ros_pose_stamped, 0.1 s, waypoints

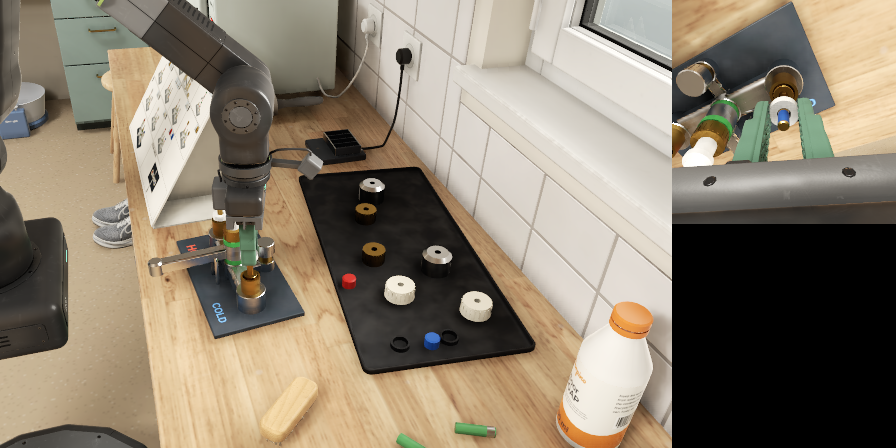R 442 -181 115, 0 0 -100, -29 -96 0, 22. Base. Camera 299 -918 670, 29 78 -56, 95 -32 4
pose: {position: {x: 0.4424, y: -0.1814, z: 0.1145}, orientation: {x: 0.990, y: -0.144, z: 0.000, w: 0.001}}
gripper: {position: 0.0223}
base: {forward: 0.0000, left: 0.0000, turn_left: 0.000}

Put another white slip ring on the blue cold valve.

pose: {position: {x: 0.4426, y: -0.1812, z: 0.0906}, orientation: {x: 0.990, y: -0.138, z: -0.002, w: 0.002}}
gripper: {position: 0.0003}
base: {forward: 0.0001, left: 0.0001, turn_left: 0.000}
